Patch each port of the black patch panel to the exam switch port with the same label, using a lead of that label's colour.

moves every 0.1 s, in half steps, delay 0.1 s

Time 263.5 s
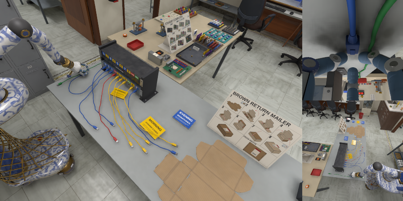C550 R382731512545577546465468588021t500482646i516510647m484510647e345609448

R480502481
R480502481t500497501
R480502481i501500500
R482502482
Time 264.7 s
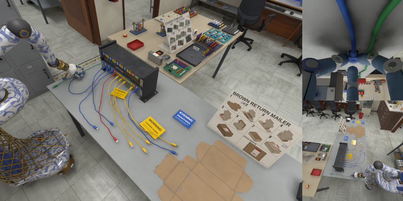C550 R376731505545576546465468588015t500486646i514509647m487507647e347608446

Rm505497500
Rm505497500
Rm505497500
Rm505497500
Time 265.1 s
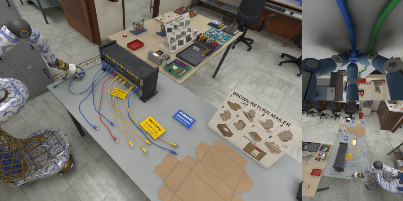C550 R376731505545576546465468588011t500486646i514510647m492505647e347608446

Rt500499501m502499499
Rt500505498i492494496m509495494
Ri493494496m508496494
Rt500505498i492494496m509495495
R498498500t500505498i492494496m509495495
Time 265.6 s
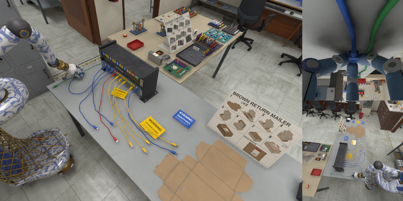C550 R376731505545576546465468588008t500486645i513509646m494503646e347608446

R498488500t500506497i491493495m510495494
R498476500t500507497i490492494m510495494
R500466500t500508496i489492494m509495494
R500464500t500509496i488492493m510495493
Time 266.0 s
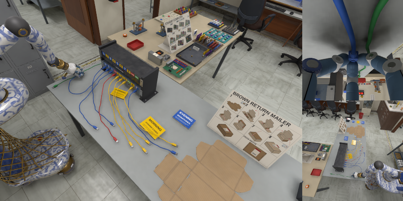C550 R376729505545577546465468588005t500486646i512509646m497501645e345605445

R500466500t500510495i487491492m511494492
R500474500t500511495i486491492m512494492
hold
R500498500
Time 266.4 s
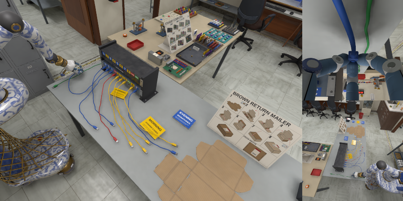C550 R376722505545577546465468588004t500487646i512509646m497501645e342599443

hold
hold
R500484498
R502468498502500498500
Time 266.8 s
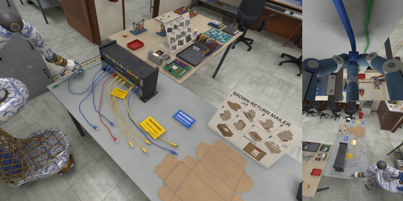C550 R376721505545577546465468588004t500487646i512509646m497501645e342599443

R513450492e492468471
R531438482502500496500
R555436467503498494500
R574438455503498494500
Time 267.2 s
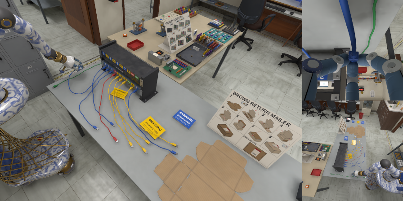C550 R380710502547575547464467587004t500487646i512509646m497501645e339592437

R589442447503498494500
R598446442503498494500
R600450440505498495500t500510495i487489492
R598452442505498495500
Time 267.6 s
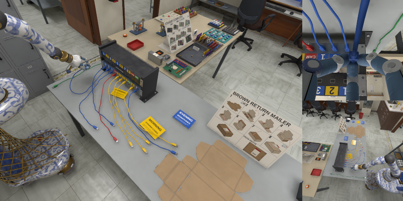C550 R400697491549572550461467586004t500487646i512509646m497501645e342586423

R596454443503498494500
R596452443503498494500
R594452443504498497500
R596456445505498495500
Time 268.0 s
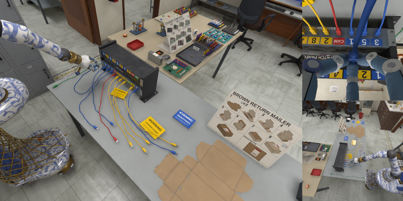C550 R421687479551569552459466585004t500487646i512509646m497501645e347587406

R587474463
R577492483502498496500
R561514510
R549530526t500511495i486489491m513493491
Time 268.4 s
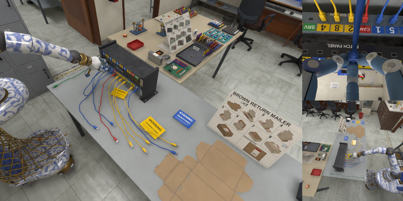C550 R439683472551567554457466583004t500487646i512509646m497501645e354594395

R538532535t500513493i484488489m515492489
R528526532t500514492i482487488m517491487
R517514524t500515492i481486487m517490486
R510506515t500512494i484488490m514492489
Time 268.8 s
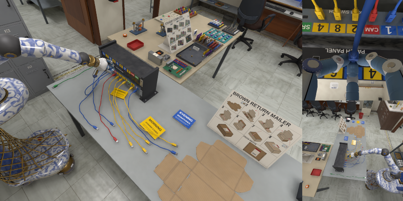C550 R447689479551566554457465583004t500487645i512509646m498501645e361603400

Rt500510495i487490492m511494492
hold
R500498500
hold
R500500502
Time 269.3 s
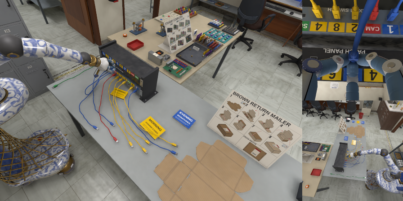C550 R448689480552566554457465583004t500487646i512509646m498501645e362605402

R503500506500500498500
R509498511500500496500
R512498514500500496500
R514498516
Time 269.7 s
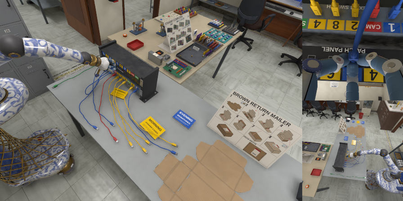C550 R449689482553565555456466583004t500487646i512509646m498501645e362605403

R514498516500500498500
R512500514
R509500509
R507500509t500512494i486488490m513493490
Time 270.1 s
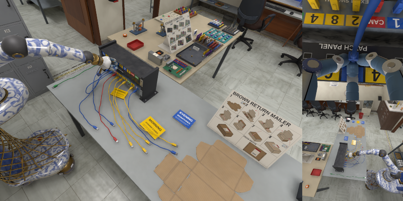C550 R452689485553565555456466583004t500487646i512508646m498501644e363608406

Rt500514493i483487489m515492489
Rt500515492i481486487m516491487
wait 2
R500502502t500508496i490493494m508496494
R498502498t500500501i499500500m500500501
R498500498t500499500i501500500m499501500
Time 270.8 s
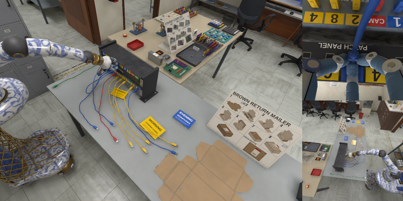C550 R452689485553565555456466583003t500487646i512508646m498501644e363608407

R497500496t500498500i502500500m499501500
R489500491t500498499i502500499m498501499
R482500482t500498499i502501499m498501499
R480502481t500497500i503501500m498501499
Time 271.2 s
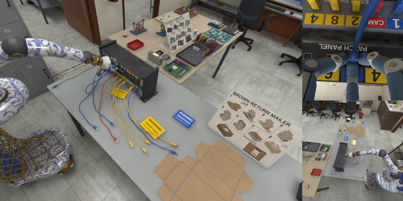C550 R451689484553565555456466583009t500484646i514509646m495502645e363607405

R486504486t500498500i502501500m498501500
Rt500500501m495503501
R498500498i500499501m491505502
Rm492505502
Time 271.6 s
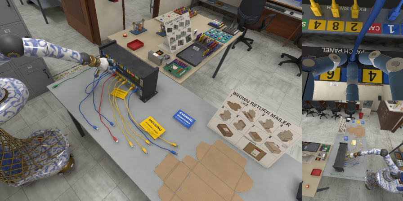C550 R448690481553564555456466583014t500482646i516510646m493503644e362605403

Rt500499500m494504502
Rt500503500i499499500m501500501
Rt500505500i496497500
Rm504498500
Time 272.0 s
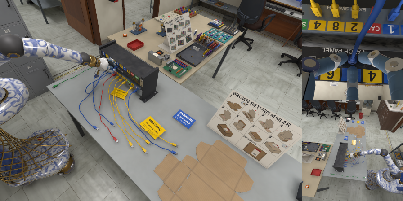C550 R448690481553565555456466583019t500482646i516509647m486508646e362605403

Rt500505500i496497500m504498500
Rt500505500i496498500m504498500
Rt500500499i496498500m504498500
Rt500499500i499500500m504497500
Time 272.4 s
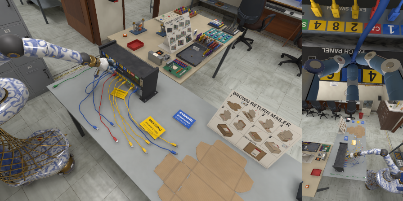C550 R448690481553565555456466583008t500488647i512507647m490506647e362605403

Rm504497500
Rt500501500i497498499m501499500
R500500500t500507497i491495496m506497496
hold
R503500504t500507497i492495496m507496495
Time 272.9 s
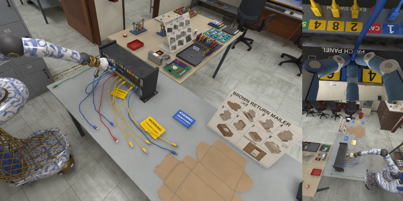C550 R448689481553565555456466583005t500488647i510506647m493504647e362605403

R507500509
R510500513m505497497
R512502518i492496496m505497497
R513502522
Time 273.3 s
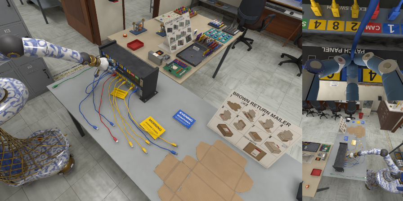C550 R448689481553565554456466583002t500489646i510505647m495502645e362605403

R513504522
hold
hold
R506504513
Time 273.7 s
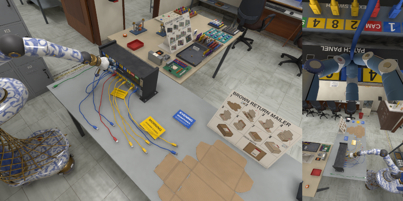C550 R449689482553565554456467583002t500488646i510504646m496502645e362606405

R501502506t500503498i495499497m500501499
R490500497t500497499i501503499m493505501
R480496485500502500500t500493500i506505500m489507502
R467486472500512500500t500493500i508505501m489507502
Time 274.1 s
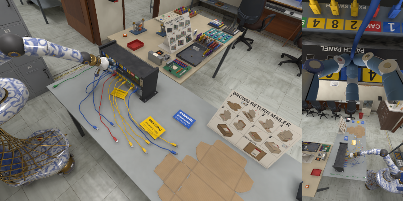C550 R448689482554565554456467583003t500488646i509505645m495503644e362605404

R458474462500522502500t500495501
R453464460499536504500
R451458460498550504500e397416598
R452464468498552502500e393438614
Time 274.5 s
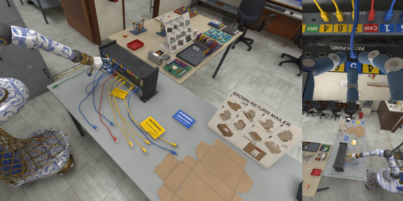C550 R440685474561566545470466589021t500481647i516509646m484509646e351591410

R452478478500550502500
R451492486500548504500
R444506495500546504500
R441516503500546504500
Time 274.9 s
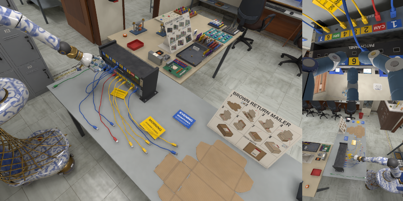C550 R430680468571567520505466594022t500480647i517510646m484510646e329582433

R439524506498548504500
R430520513500552502500e332652681
R421518518500556500500e339684645
R418522514500560500500e369688599
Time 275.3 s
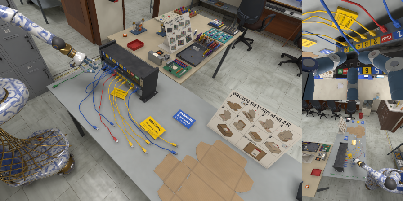C550 R416685467571570495538467586022t500480647i517510646m484510646e301600467

R418528512500562500500
R416532510500564502500
R414534507500564502500
R417532506500562502500
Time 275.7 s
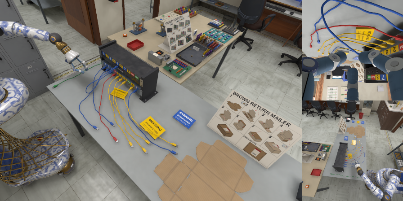C550 R398690469562571466572466561022t500480647i517510646m484510646e280633481

R419532506502562502500
R416534508504564502500e504542502
R417534506504564502500e512538503
R417534506502564502500
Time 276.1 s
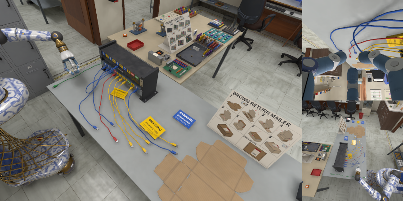C550 R380697470540572444591466522022t500480647i517510646m484510646e277646482

R417534504504562502500
R417534504504562502500
R417532504504562502500e514510502
R419532504504562502500
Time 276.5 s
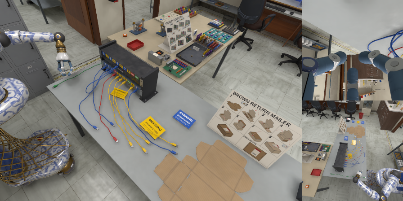C550 R361704471512574434591466478022t500480647i517510646m484510646e279649482

R421536504504562502500e512486501
R429540503504562500500e520472502
R445544501504558500500e522472501
R466548500504552500500e530490502
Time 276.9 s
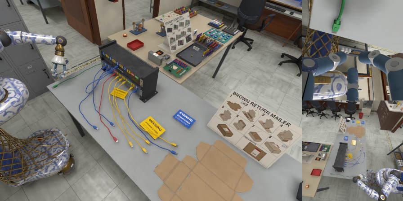C550 R344712471482576437572467439022t500480647i517510646m484510646e281648483

R482546500502542500500e536498502
R496534500502528500500e532490500
R500522500502516500500e522492501
R500508500
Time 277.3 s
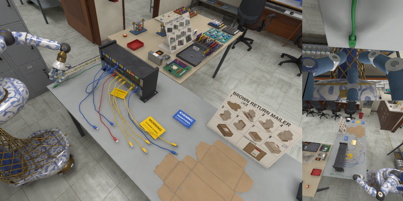C550 R338722472464577447550468420022t500480647i517510646m484510646e288646483

hold
R500502500
hold
R498500498
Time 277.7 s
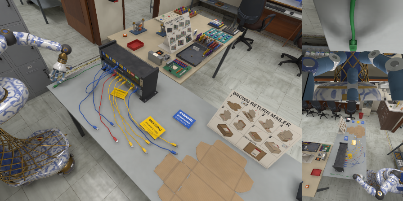C550 R338723472462577448548468418022t500480647i517510646m484510646e289646483

R493506489
R488514482500498498500
R487522478500496498500
R486528480500494500500
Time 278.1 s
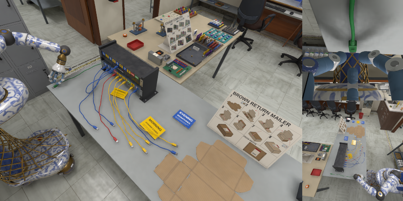C550 R337725469463577448548468418022t500480647i517510646m484510646e287646483

R493528489
R499522496
R500516498
R500510500
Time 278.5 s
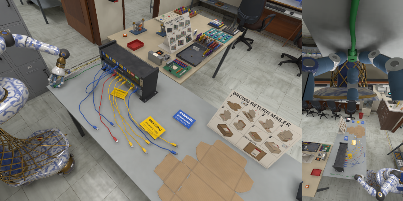C550 R335730467464577447550468420021t500482646i517510646m484510646e285648483

Rt500500501i499499500m501499500
Rt500502501i497497500m504498500
hold
Rt500497501i502499500m504498500
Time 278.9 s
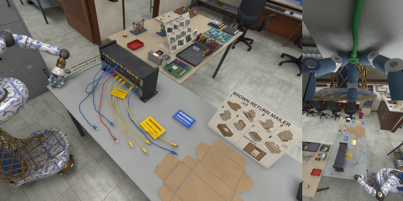C550 R335731467464577447550468420016t500486645i514510646m485509646e286649483

Rm504498500
Rm504497500
R500504498i502500501m504497500
Rt500496502i502500501m504497500
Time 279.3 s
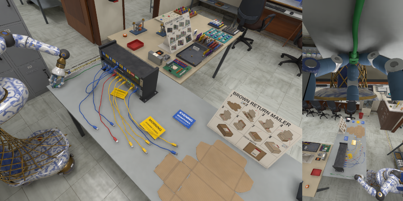C550 R335731467464577447550468420013t500486645i514510645m490506647e286649483

Rm504498500
Rm501500500
Rt500502499i495495497m507496495
Rt500508497i487491493m515492490
Rt500514493i481487488m520488485
R500494498m518490487
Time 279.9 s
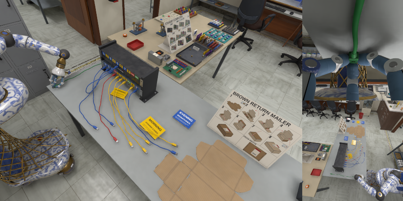C550 R335731467464577447550468420007t500487644i513509645m494503645e286649483

R500484500
R500472500t500511494i485490491m514492490
R500464500t500507496i490492494m510494493e492484499
R500464500m510494494e490486499
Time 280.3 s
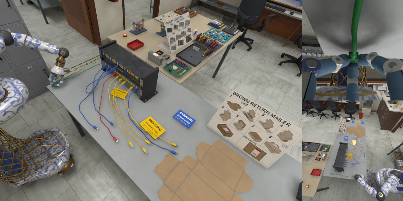C550 R335727467464577447550468419006t500487644i512508645m495503645e285647483

R500466500
R500478500t500508496m510495494
hold
hold
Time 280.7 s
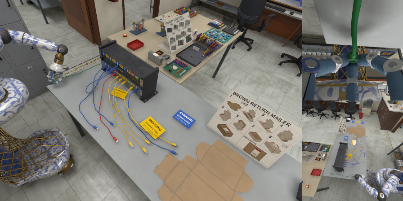C550 R335721467464577447550468420006t500486644i512508645m495502645e284643483

hold
R501488488500496500500
R505474474500492500500t500509496i491491494m509495494
R510460449500484500500
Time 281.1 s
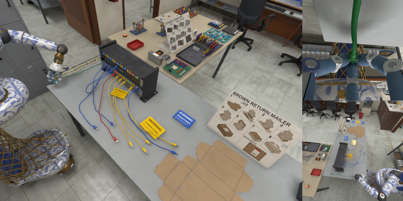C550 R336719465466577446552468421006t500486644i512508645m495502645e283643483

R516452421498474500500e470474494
R521454400498466500500t500510495i489491493m509494493e463478493
R524458386498460500500t500512494i487489492m511493492e465474492
R527460378498456500500t500513493i485488490m513492490e469472490
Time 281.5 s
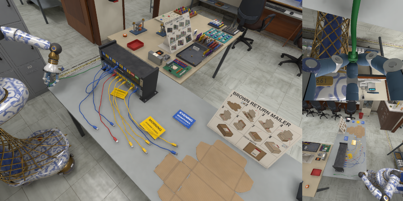C550 R340710447477577441566468432006t500486645i512508645m495502645e278637481

R526462374498456500500t500514492m514491489e471474490
R525464378498458500500i485488489m514491490
R531462379496458500500
R539458384496464500500
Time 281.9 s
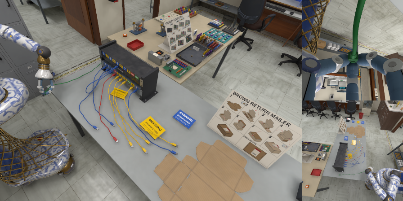C550 R346702421496578437584468456006t500487644i512508645m495502645e273630479

R546452387498468498500e545452492
R557448396498474498500
R565446399496480498500
R567448400496480500500
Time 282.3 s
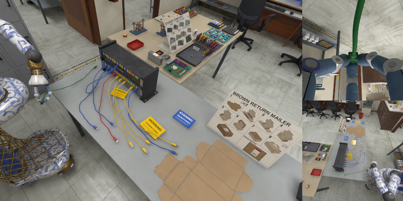C550 R357692397510578438591468475006t500487644i512508644m495502645e283618477

R567450398498478500500
R568464394498474498500i485487489m513491490
R566482391498468498500
R562502389498462498500
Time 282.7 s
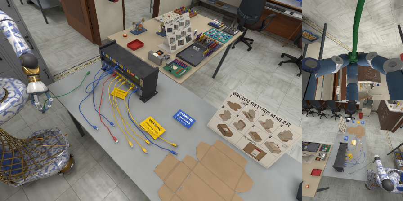C550 R372683375520578440595469491006t500487644i512507644m495502645e305600466

R559514384498458498500
R551514400499460496500
R545510417499466496500
R541508429499470496500i486486490m512491491
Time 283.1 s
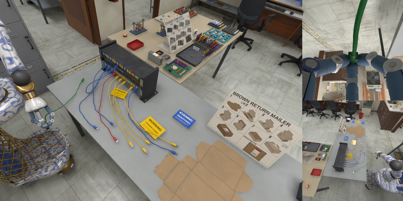C550 R384686353536577448593468518006t500487644i512507644m495502645e325578431

R541508429498470498500
R540508424500470498500
R539510426500470498500t501514492i485486489
R545512427500466498500
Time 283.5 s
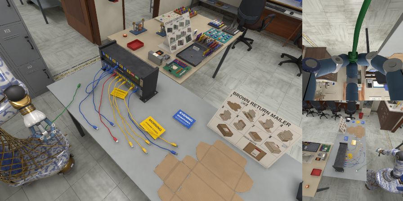C550 R393689338547577456587468538006t500487644i512507645m495502645e330574401

R556516426500460498500
R563516451500458498500
R569516495500458498500t501515492m511492492
R576518540500460498500
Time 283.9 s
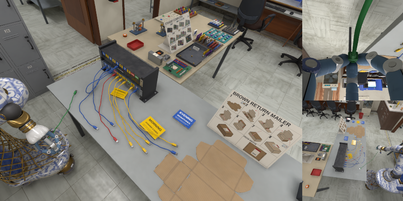C550 R405693327557577471573468561006t500487644i512507645m495502645e331578375

R581518575502462498500
R585520593502460498500
R587520598500460498500
R585518597500462498500
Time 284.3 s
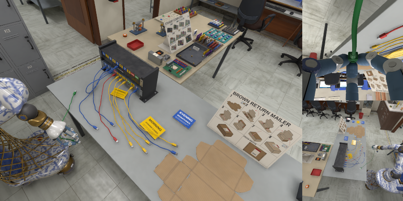C550 R423697344564576490551468580006t500487644i512507645m495502645e335584366

R584518599500462500500t501515491m510492492
R580516601500460500500
R572510602500462498500
R559502608500464496500
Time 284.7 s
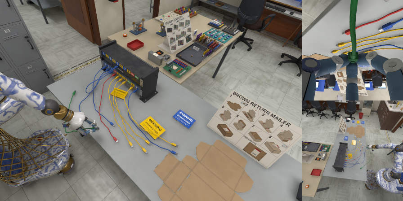C550 R441701366564577508527468591006t500487644i512507645m495502645e342594360

R542492618500466496500
R531480623502468496500
R525472622502468496500t501512494i488487491m506495496
R521464622500470496500t501510495i490489493m503497498
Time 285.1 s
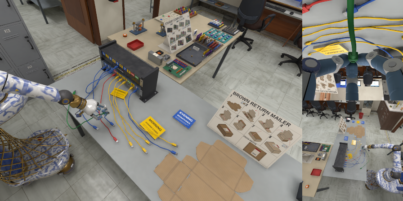C550 R450699392561575524502468595006t500487644i512507645m495502645e347603356

R520458617500472496500t501512494i489488492m504496497
R520464617500472496500t501511494i490488493m503497498
R520482613502474496500t501512493i489488492m504496497
R520506611502474496500t501511494i490488493m503497498
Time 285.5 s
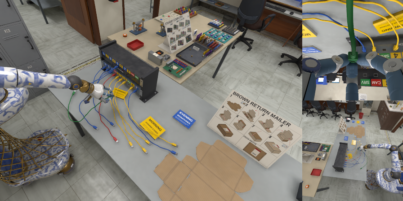C550 R454691418557574537481468593006t500486644i513507645m495502645e353608359

R520534611500474496500t501512493i489488491m504496497
R521554603500476496500t501512493
R526562596502480496500t501514493i487486490m506495496
R532564585502484498500t501515492i486485489m508494494
